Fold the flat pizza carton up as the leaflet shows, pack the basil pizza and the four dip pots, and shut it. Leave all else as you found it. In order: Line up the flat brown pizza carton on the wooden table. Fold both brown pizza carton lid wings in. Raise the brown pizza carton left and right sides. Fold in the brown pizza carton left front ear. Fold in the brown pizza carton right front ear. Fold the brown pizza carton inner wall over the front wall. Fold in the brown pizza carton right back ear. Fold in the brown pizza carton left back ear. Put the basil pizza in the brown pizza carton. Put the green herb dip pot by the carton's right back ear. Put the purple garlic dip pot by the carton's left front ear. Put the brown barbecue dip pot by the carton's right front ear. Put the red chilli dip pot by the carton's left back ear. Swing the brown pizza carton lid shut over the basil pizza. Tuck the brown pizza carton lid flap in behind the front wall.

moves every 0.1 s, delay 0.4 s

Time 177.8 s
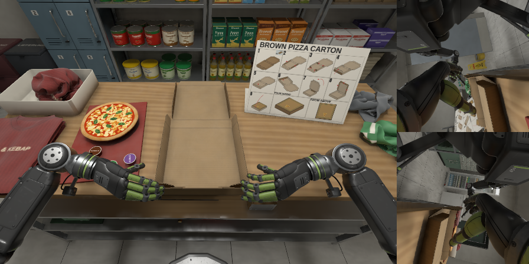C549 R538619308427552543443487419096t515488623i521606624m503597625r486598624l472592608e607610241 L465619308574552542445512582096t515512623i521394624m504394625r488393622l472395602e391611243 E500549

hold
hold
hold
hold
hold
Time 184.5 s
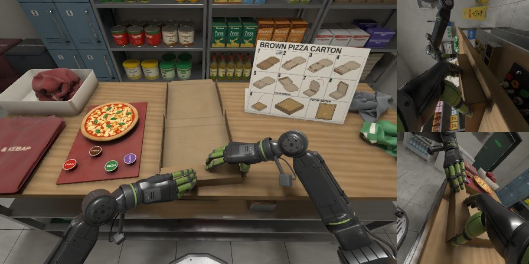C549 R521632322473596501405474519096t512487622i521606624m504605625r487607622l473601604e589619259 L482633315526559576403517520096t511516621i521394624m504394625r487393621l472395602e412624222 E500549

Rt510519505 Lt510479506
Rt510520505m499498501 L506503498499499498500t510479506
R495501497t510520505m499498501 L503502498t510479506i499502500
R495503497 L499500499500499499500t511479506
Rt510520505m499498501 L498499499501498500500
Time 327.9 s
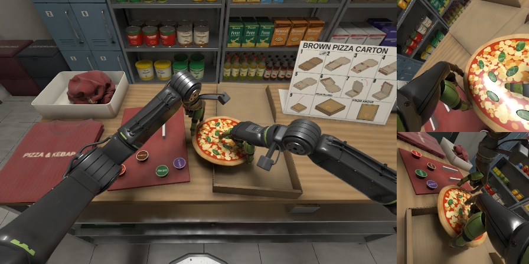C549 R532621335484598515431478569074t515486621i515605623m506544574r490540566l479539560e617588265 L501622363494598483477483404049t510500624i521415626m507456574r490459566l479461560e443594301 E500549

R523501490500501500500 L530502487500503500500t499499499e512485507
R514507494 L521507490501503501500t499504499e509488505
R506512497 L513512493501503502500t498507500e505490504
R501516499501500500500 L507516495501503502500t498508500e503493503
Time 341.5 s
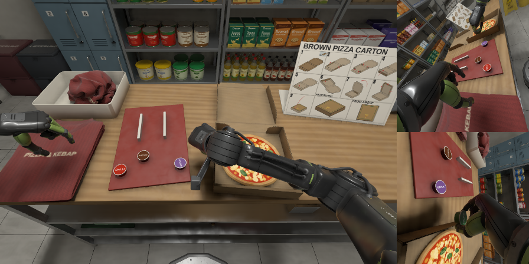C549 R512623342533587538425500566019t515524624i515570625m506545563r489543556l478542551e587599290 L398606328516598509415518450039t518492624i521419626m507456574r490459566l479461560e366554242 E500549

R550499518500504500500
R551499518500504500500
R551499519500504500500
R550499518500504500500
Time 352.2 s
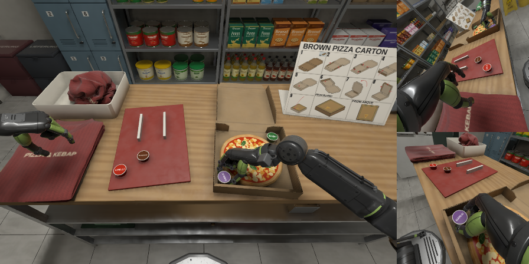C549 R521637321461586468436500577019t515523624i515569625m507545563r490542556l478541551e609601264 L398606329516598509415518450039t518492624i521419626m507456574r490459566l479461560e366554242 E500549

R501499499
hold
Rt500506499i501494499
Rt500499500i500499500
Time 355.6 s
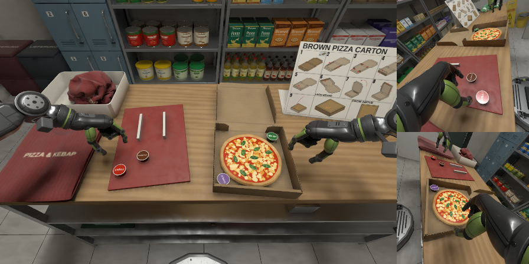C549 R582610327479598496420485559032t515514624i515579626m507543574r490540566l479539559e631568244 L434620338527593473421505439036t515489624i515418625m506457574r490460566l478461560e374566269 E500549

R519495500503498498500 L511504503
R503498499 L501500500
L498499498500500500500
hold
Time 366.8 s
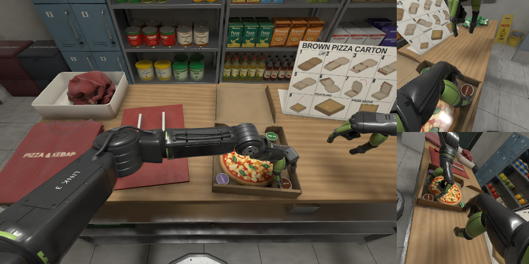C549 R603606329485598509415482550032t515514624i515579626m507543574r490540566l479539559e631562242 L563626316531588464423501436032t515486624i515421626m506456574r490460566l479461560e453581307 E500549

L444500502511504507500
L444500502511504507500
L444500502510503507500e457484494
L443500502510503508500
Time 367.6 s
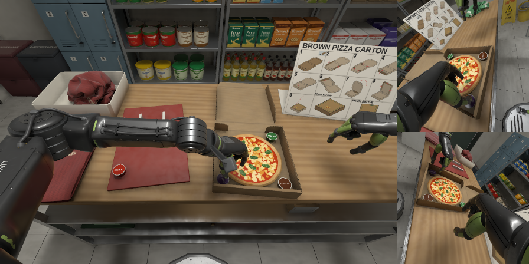C549 R604606329485598509415482550032t515514624i515579626m507543574r490540566l479539559e631562241 L519623319512599490418504442032t515486624i515421626m506456574r490460566l479461560e417569307 E500549

L444500502510503508500e460486474
L444501502510503507500e461486470
L443501502511503507500e461487465
L444501502511503507500
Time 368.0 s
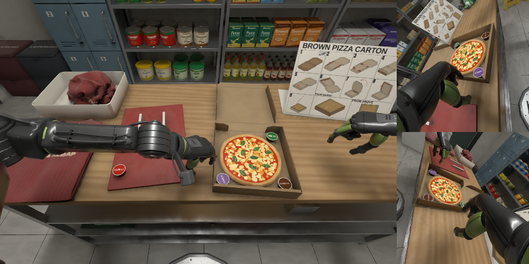C549 R604606329485598509415482550032t515514624i515579626m507543574r490540566l479539559e632562242 L495623321502600505416504447032t515486624i515421626m506456574r490460566l479461560e398565298 E500549

L443500502511503507500
L443501502510503507500
L443501502510502507500
L444501503510502507500
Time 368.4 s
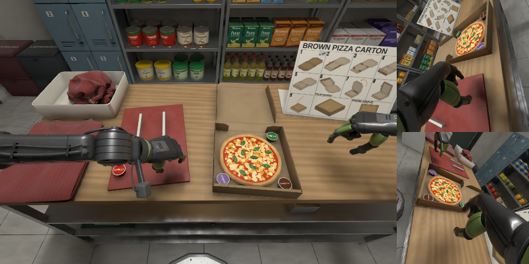C549 R604606329485598509415482550032t515514624i515579626m507543574r490540566l479539559e632562242 L471624323492597521413504451032t515486624i515421626m506456574r490460566l479461560e382560283 E500549

L444502502510503508500
L447501502510503507500
L466500501507501504500
L487500500
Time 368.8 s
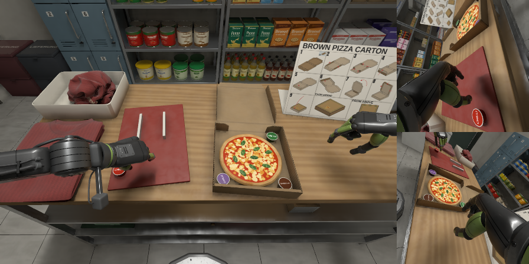C549 R604606329485598509415482550032t515514624i515579626m507543574r490540566l479539559e632563242 L447624325484592536411502455032t515486624i515421626m506456574r490460566l479461560e370557262 E500549

hold
hold
hold
hold
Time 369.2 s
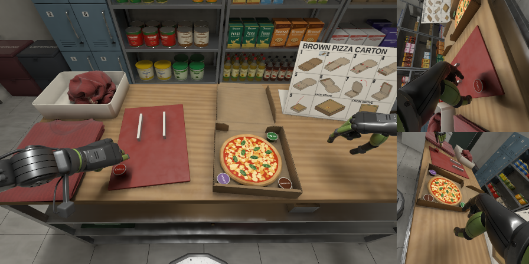C549 R604606330485598509415482550032t515514624i515579626m507543574r490540566l479539559e632563242 L432624326479587546410501457032t515486624i515421626m506456574r490460566l479461560e366556250 E500549

L500500499
hold
hold
L500499500
hold
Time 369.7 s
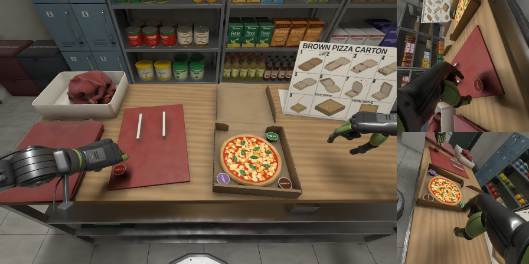C549 R604606329485598509415482550032t515514624i515579626m507543574r490540566l479539559e632563242 L432624326479587545410501457032t515486624i515421626m506456574r490460566l479461560e366556250 E500549

L500501499t500503500i500497500
L499511499
L499521500i500497500
L500523500
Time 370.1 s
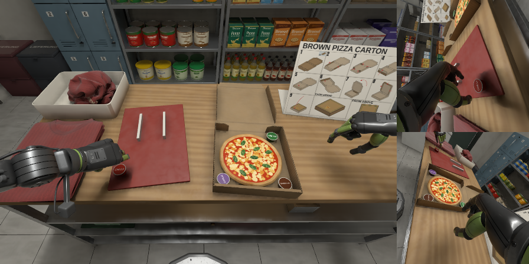C549 R604606329485598509415482550032t515514624i515579626m507543574r490540566l479539559e632563242 L433625326479587545410501457032t515486624i515421626m506456574r490460566l479461560e366556250 E500549

L500520499500501500500
L500516499
L500513499
L500508499
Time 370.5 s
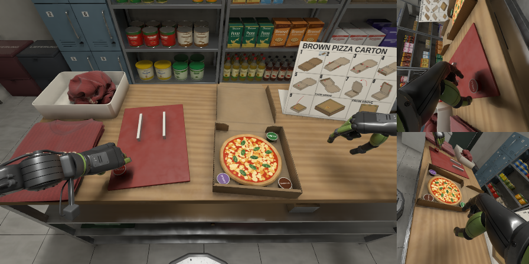C549 R604606329485598509415482550032t515514624i515579626m507543574r490540566l479539559e632563242 L433632326479587545410500457036t514488624i515418626m506456574r490460566l479461560e367558253 E500549

hold
hold
hold
L499499499t501494500i500505500
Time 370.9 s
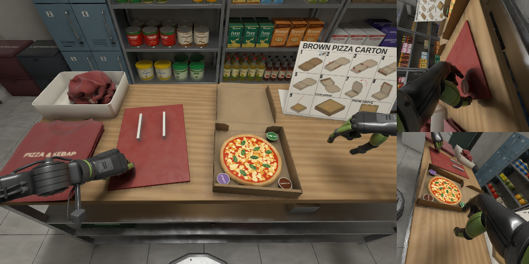C549 R604606329485598509415482550032t515514624i515579626m507543574r490540566l479539559e632563242 L433638326479587545409500458036t514488624i515418626m506456574r490460566l479461560e368560255 E500549

hold
Li500505500
Lt500496500i500506500
Lt500497500i500506500
Lt500497500i500506500
Lt500496500i500506500
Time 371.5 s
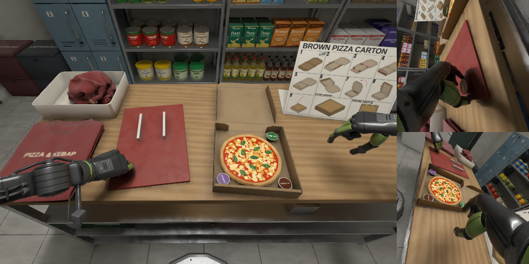C549 R604606329485598509415482550032t515514624i515579626m507543574r490540566l479539559e632563242 L433638326479587545409500458029t515484624i515422626m506456574r490460566l479461560e368560254 E500549

Lt500496500i500506500
Lt499500500i500502500
Lt500496499i501506498m500500499r500500499
Lt500491498i501509497m500500497r500500497l500500498
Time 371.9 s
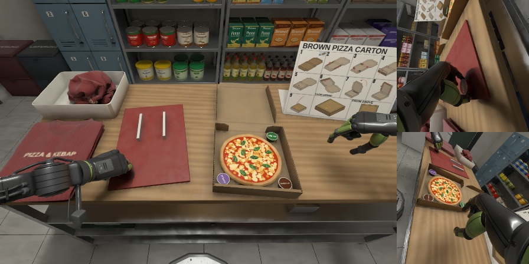C549 R604606329485598509415482550032t515514624i515579626m507543574r490540566l479539559e632563242 L433638326479587545409500458023t515480624i515428626m506456574r490460566l479461560e368560254 E500549

Lt501487498i501511497
Lt501488498m500500497r500500497l501500497
Lm500500497r500500497
Li501511498m500500497r500500497l501499497
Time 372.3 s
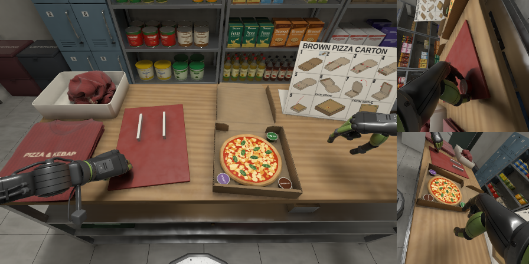C549 R604606329485598509415482550032t515514624i515579626m507543574r490540566l479539559e632563242 L433638326479587545409500458021t515480624i515431625m506456574r490460566l479461560e368560254 E500549

Lm500500497r500500497
hold
L500489499m500500497r500499497l500500498
L500472500
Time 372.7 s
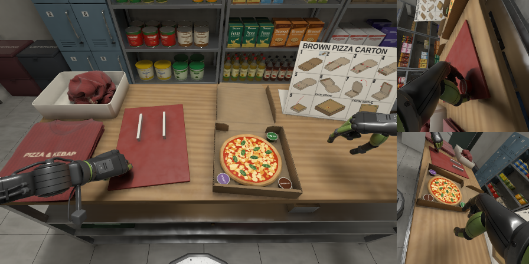C549 R604606329485598509415482550032t515514624i515579626m507543574r490540566l479539559e632563242 L433638326479587545409500458019t515478624i515431625m506456570r490460562l479461556e368560254 E500549

L505463502500499500500m500500497l500500498
L514467505e502491509
L526478511500498500500m500499498r499499499l500499499e508496528
L538489517500497500500e516501546
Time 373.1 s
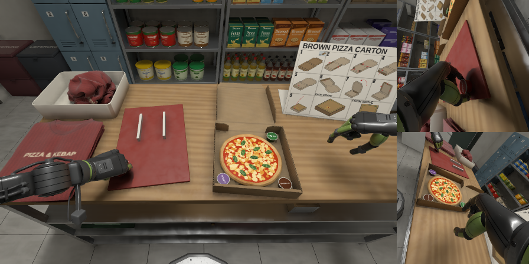C549 R604606329485598509415482550032t515514624i515579626m507543574r490540566l479539559e632563242 L433635326479587545409500458019t515478624i515431625m506456566r490460559l479460554e367558253 E500549

L546496521500496500500e524507556
L549498522500496500500r500499499l500499499
L550499521500496500500
L550499521500496500500
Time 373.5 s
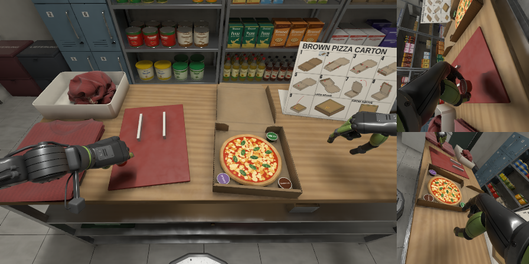C549 R604606330485598509415482550032t515514624i515579626m507543574r490540566l479539559e632563242 L441623330478587545410500456020t515478624i515431625m506456564r490459557l479460552e370556264 E500549

L549499521500496500500
L548498521501496499500
L549498521501496499500e548507536
L549499521500496500500e551504533
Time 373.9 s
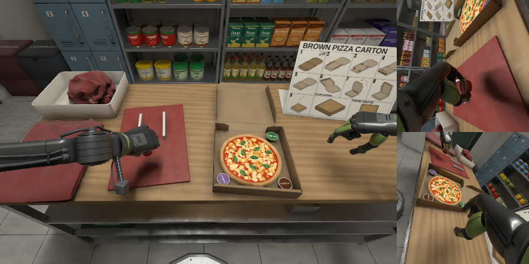C549 R604606329485598508415483550032t515514624i515579626m507543574r490540566l479539559e632562242 L462623339475587543413499450020t515478624i515431625m506455563r490458556l478458551e385561287 E500549

L548498521500496500500e552503528
L549498521501496500500e552504523
Re500497500 L548498521501496499500e552505518
L548499521501496499500e554504514
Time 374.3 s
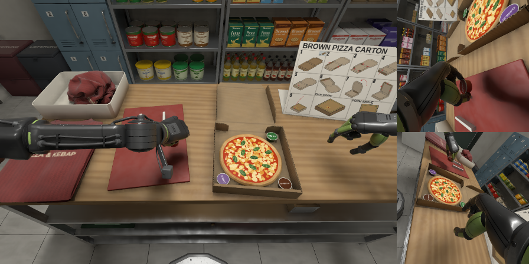C549 R604606329485598509415482550032t515514624i515579626m507543574r490540566l479539559e632562242 L483623349473587541416500445020t515478624i515431625m506455563r490458556l478458551e405564302 E500549

L547499521500496500500
L546500520500497500500
L538505517501498499500
L527512512501498499500
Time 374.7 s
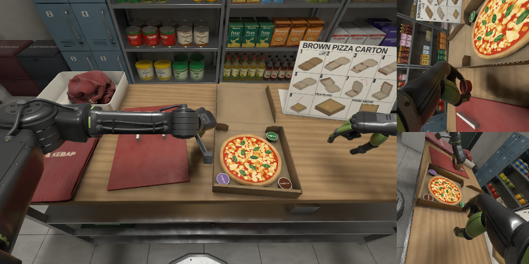C549 R604606329485598509415483550032t515514624i515579626m507543574r490540566l479539559e632561241 L503623359470587539420500440020t515478624i515431625m506455563r490458556l478458551e428565311 E500549

L514518506
L504524502
L498525500e505521494
L498521500e503523493
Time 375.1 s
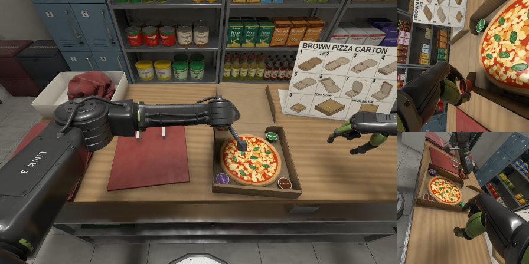C549 R604606329485598509415482550032t515514624i515579626m507543574r490540566l479539559e631561241 L521625367468587538423499436020t515478624i515431625m506455563r490458556l478458551e447568311 E500549

L499516499e504521493
L499513499e504517494
L499507499e503510496
hold
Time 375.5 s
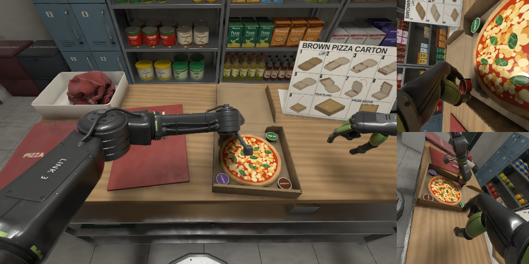C549 R604606329485598509415482550032t515514624i515579626m507543574r490540566l479539559e631561241 L524635368468587538424500436020t515478624i515431625m506455563r490458556l478458551e450576309 E500549

hold
hold
hold
hold
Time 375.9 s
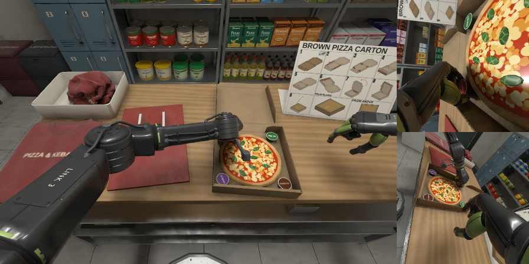C549 R604606329485598509415482550032t515514624i515579626m507543574r490540566l479539559e631561241 L524640368468587538423500436020t515478624i515431625m506455563r490458556l478458551e451581307 E500549

hold
L498498499
hold
hold
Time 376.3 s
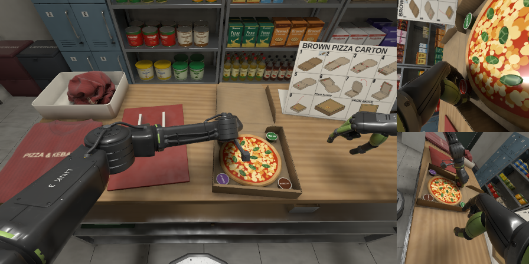C549 R604606329485598509415482550032t515514624i515579626m507543574r490540566l479539559e631561241 L524640368468587538423500436020t515478624i515431625m506455563r490458556l478458551e451581307 E500549

hold
Lt500494499i501505499
Lt499500500i500501500
Lt500502500i500498500
Lt500504500i500496500
Lt500508500i500490500m500501503r500501502l500501501
Lm500501506r500503503l501503503
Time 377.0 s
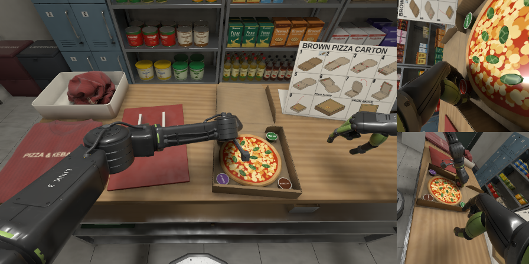C549 R604606329485598509415482550032t515514624i515579626m507543574r490540566l479539559e631561241 L524640368468587538423500436020t515478624i515431625m506455563r490458556l478458551e450581308 E500549

Lt500503500i500495500r500501506l501502505
Lm500500506r500501504
Lm500500505r500500503l500500502
Lt500499500m500500504r500500502l500500502
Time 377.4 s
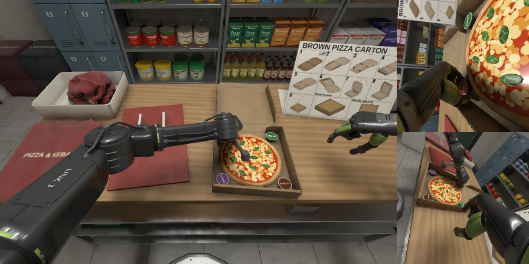C549 R604606329485598509415482550032t515514624i515579626m507543574r490540566l479539559e631561241 L524640368468587538423500436029t515484624i515424626m506456565r490459557l478459552e450581308 E500549

Lr500500502
Lm500500501r500500502
Lm500500501r500500502l500500502
L499490499r500500502
